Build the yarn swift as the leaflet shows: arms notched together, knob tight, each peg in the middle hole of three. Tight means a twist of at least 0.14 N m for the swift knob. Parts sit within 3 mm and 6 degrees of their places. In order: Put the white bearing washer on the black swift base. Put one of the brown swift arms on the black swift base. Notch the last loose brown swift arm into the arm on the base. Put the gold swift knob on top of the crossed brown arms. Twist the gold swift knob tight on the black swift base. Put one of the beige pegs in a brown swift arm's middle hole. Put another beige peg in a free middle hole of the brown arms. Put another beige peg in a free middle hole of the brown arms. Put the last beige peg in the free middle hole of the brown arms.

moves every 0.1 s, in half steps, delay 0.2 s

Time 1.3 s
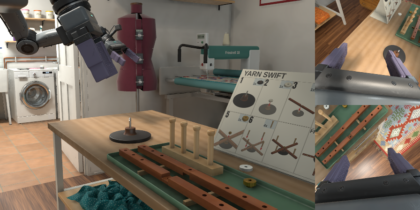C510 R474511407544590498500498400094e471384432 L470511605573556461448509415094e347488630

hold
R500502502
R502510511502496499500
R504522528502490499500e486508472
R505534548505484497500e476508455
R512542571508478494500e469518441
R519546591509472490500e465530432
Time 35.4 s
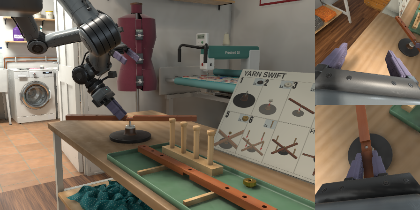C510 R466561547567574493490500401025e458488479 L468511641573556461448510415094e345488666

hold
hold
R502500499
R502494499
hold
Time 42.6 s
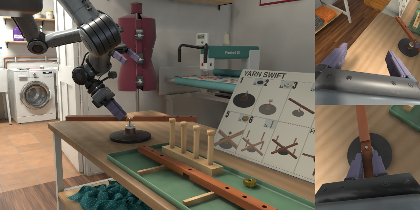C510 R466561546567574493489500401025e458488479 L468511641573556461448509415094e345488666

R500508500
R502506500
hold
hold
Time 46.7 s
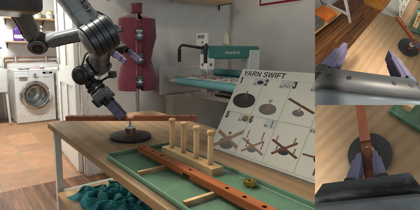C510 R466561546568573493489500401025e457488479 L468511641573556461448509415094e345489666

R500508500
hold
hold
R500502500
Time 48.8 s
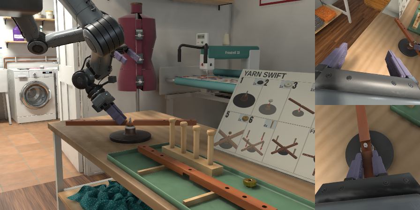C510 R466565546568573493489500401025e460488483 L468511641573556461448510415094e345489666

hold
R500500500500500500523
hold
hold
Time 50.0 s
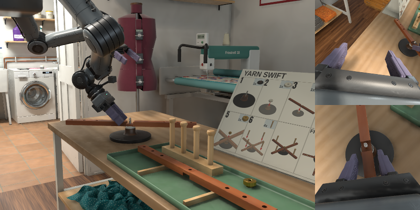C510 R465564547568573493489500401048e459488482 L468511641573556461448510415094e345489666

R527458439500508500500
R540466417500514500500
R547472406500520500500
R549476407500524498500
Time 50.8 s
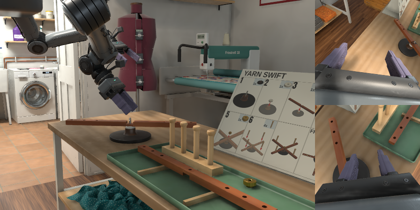C510 R478549518565573480470500405048e454472452 L468511641573556461448509415094e345489666

R550496405500526500500
R550498405500526500500
R552502405500528498500
R552506405500528498500e467500484
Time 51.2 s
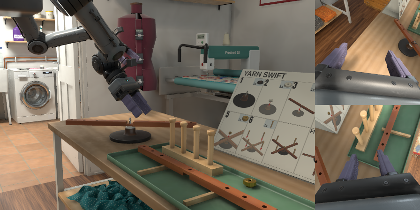C510 R489548497559573467451500413048e446463440 L468511641573556461448509415094e345489666

R551510407500526498500e478498491
R551514407498526500500e485504494
R547524408498526500500e491510502
R547532415500526500500
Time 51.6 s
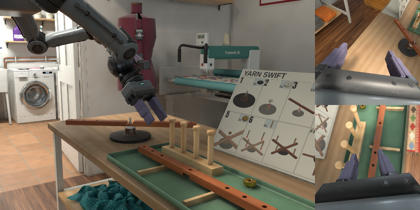C510 R500549476552573456435501424048e437462435 L468511641573556461448510415094e345488666

R544544420500526500500
R538556429500524500500
R526556451500518498500
R515550473500510498500
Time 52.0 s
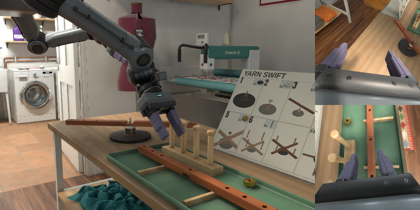C510 R510557456541573446421500439048e436466437 L468511641573556461448509415094e345488666

R506530491
hold
hold
hold
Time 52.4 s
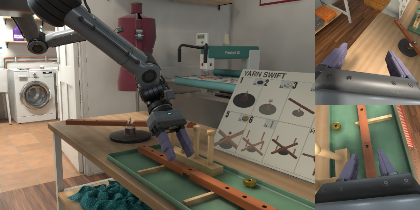C510 R514567449537573442415500447048e439470441 L468511641573556461448510415094e345488666

R500500500
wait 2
R498502500
hold
R500500500
hold
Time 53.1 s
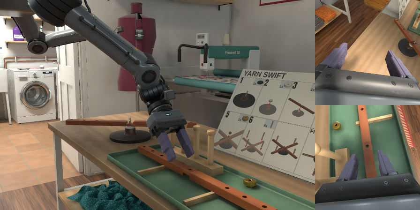C510 R514567449537573443416501446048e439470440 L468511641573556461448509415094e345488666

hold
R503518495
R507534487
R507532489
R505520495
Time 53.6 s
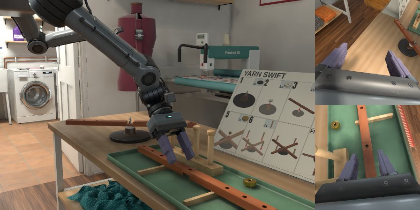C510 R514570448537573443416500446048e440470441 L468511641573556461448510415094e345488666

R501510496
hold
hold
hold
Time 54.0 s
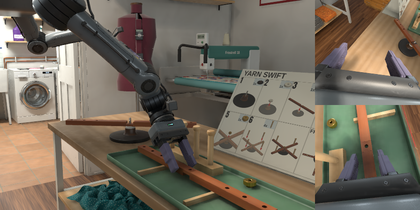C510 R515574447537573443416501446048e441472443 L468511641573556461448510415094e345488666

R500500502498500500460
R500500500498500500460
R500500500500500500460
hold
hold
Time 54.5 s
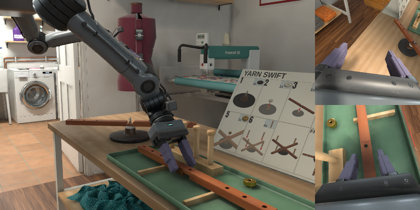C510 R515574447537573442416500446048e441472443 L468511641573556461448510415094e345488666

R500500500500500500460
R500500500500500500470
hold
hold
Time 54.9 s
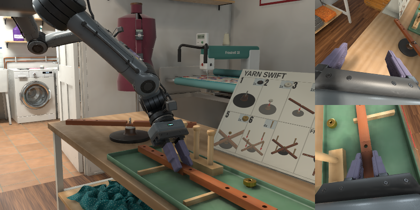C510 R515574447537573442416500446025e441472443 L468511641573556461448509415094e345488666

R500490500
R500478500
R502464500
R502458499
R502472499
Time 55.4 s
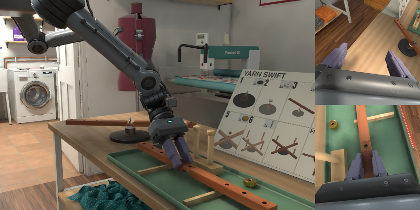C510 R515570447537573442416500446025e441471442 L468511641573556461448509415094e345488666

R500490500
hold
hold
R498484508500490500500
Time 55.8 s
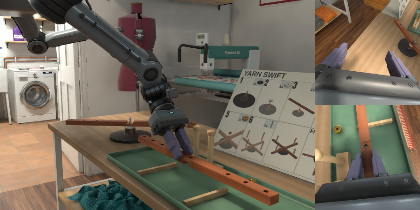C510 R515566447537573442416500446025e440468440 L468511641573556461448509415094e345488666

R496466516500478500500
R496452524500470500500
R494446532500466500500
R494444535500464500500
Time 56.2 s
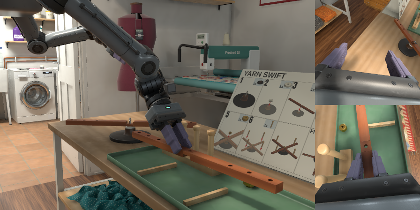C510 R515561449543573447422500437025e441463437 L468511641573556461448509415094e345488666

R491446537498464500500
R490448541500462500500
R487450544500462500500e587370556
R487448544500462502500e575386565
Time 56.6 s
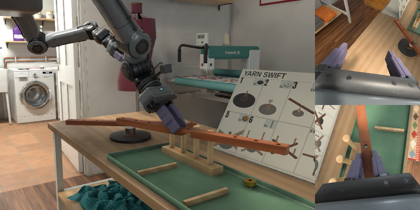C510 R513549457556573461442500418025e450440434 L468511641573556461448509415094e345488666

R486448542500464502500e558402567
R486450542500464500500e547418569
R485454546500462500500e539434567
R484454550500462498500e531450561
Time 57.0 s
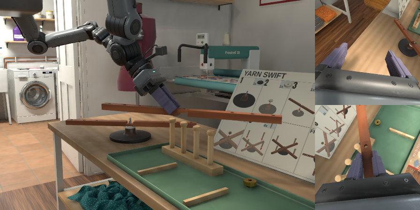C510 R510537467564573478468500405025e467414447 L468511641573556461448509415094e345488666

R483456554500462498500e523462551
R481462553500464500500
R480466557500464500500
R477472560500464498500
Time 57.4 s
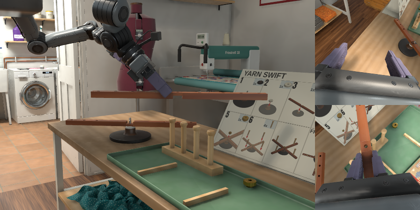C510 R506528478568573498497500400025e474402461 L468511641573556461448509415094e345489666

R475478562500462498500e506494510
R474486564500462500500e506502510
R474494566502464500500
R472504565502464500500e490518473
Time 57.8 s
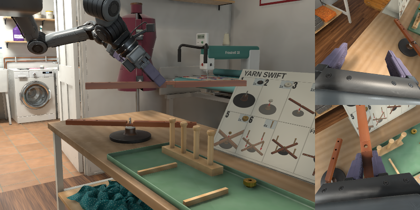C510 R500522492566573517526499403025e475399465 L468511641573556461448509415094e345488666

R472512563500462500500e486526466
R473520561500462500500e489534469
R473526559502464500500e485540459
R472532555502464500500e480546454
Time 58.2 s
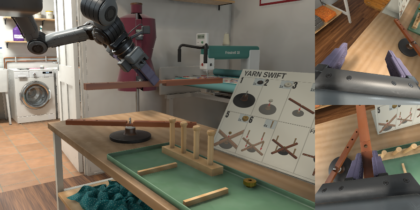C510 R494524506558573535552499415025e474402461 L468511641573556461448509415094e345488666

R473538551500462500500e473552448
R476542550500462500500e463560440
R476542548500464500500e448576434
R475546545500464500500e437590429
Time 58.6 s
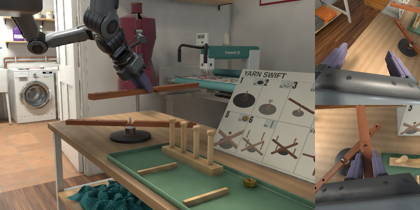C510 R489531518546573550574500433025e470412452 L468511641573556461448509415094e345488666

R477548544500462500500e421606434
R480550539500464500500e408624447
R479550536502464500500
R478552534501464502500
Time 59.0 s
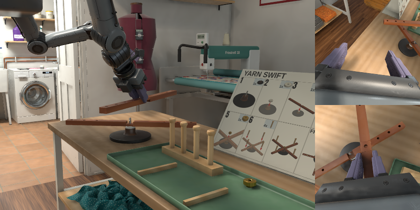C510 R484542529530573561590499457025e456432437 L468511641573556461448510415094e345489666

R481548535500466500500
R486542525500472500500
R490534516500480500500
R494518507
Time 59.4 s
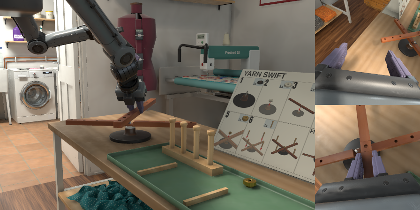C510 R479553536512573567598500483025e443455435 L468511641573556461448510415094e345488666

hold
R500500498
hold
hold
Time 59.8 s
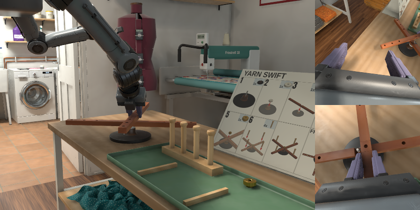C510 R478557538508573568599500489025e443461437 L468511641573556461448509415094e345488666

R500500500
R493502502
R480508506502498500500
R471512508
R470512507500498500500
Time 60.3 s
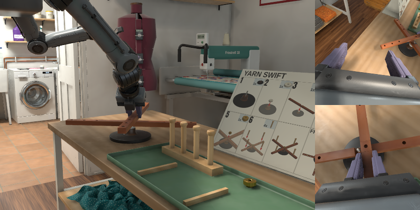C510 R477557538508573568599500489025e443461437 L468511641573556461448509415094e345488666

R478510507
R491506504
R498506500
R500508498
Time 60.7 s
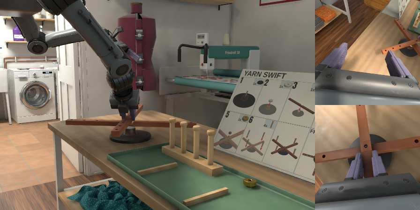C510 R472560539507573568600500490025e441463437 L468511641573556461448509415094e345488666

R500506500
hold
hold
hold
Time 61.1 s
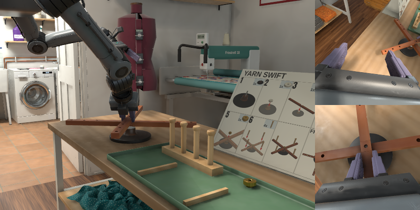C510 R472561539507573568600500490025e440465438 L468511641573556461448510415094e345488666

R502504500
R502508500
hold
hold
hold
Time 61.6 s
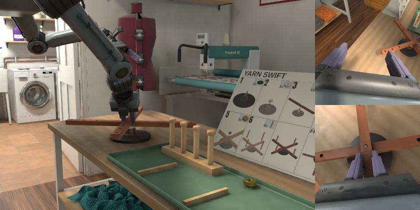C510 R472562539507573568600500490025e440465438 L468511641573556461448509415094e345488666

R500500500
hold
R500504500
R500506500
R500508500
R500510500
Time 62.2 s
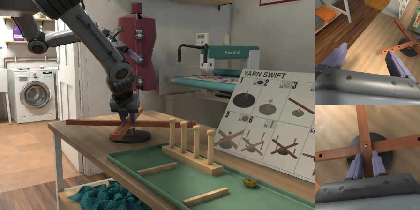C510 R472563539507573568600500490025e440466438 L468511641573556461448509415094e345488666

hold
hold
hold
R500502500
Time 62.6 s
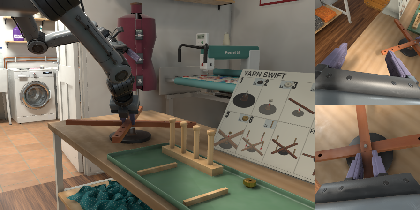C510 R472563539507572569600500490025e439467438 L468511641573556461448509415094e345488666

R500496500
hold
hold
R500504500
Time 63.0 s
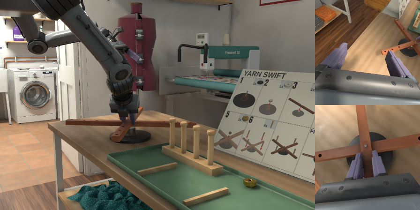C510 R472563539507573568600500490025e440466438 L468511641573556461448509415094e345488666

R500508500
R500508500
hold
hold
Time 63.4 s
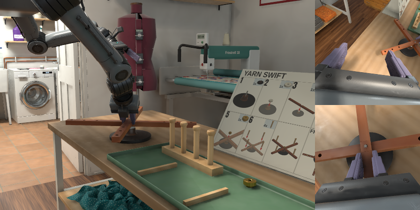C510 R472563539507572569600500490025e440466439 L468511641573556461448509415094e345488666

R500502500
R500496500
hold
R500498500
R498504500
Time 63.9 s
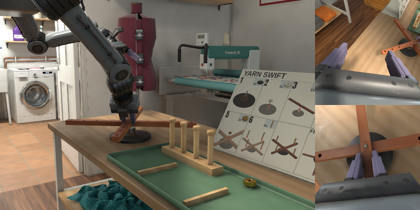C510 R472563539507573568600500490025e440466438 L468511641573556461448509415094e345488666

R498510500
hold
hold
hold
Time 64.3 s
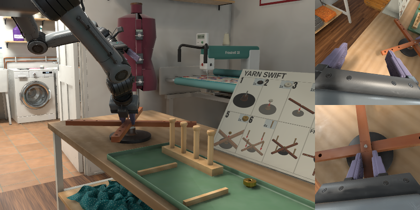C510 R472563540507573568600500490025e439467439 L468511641573556461448509415094e345488666

hold
R500506500
R500510500
R500508500
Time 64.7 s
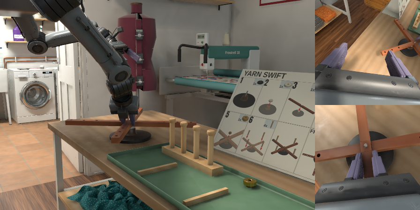C510 R472564539507573568600500490025e439467439 L468511641573556461448509415094e345488666

hold
hold
R500502500500500500523
hold
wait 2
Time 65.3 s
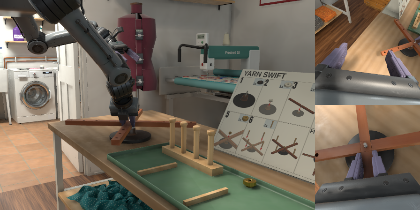C510 R472566539507573568600500490025e439468439 L468511641573556461448509415094e345488666

hold
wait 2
R500500500
hold
hold
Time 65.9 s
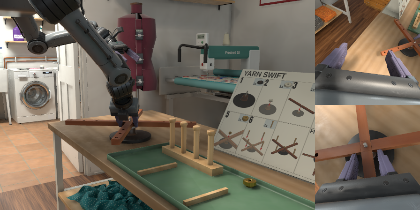C510 R472566539507573568600500490048e439468439 L468511641573556461448509415094e345488666

R500490498
R500472492
R501452488
R500438490
R501426496
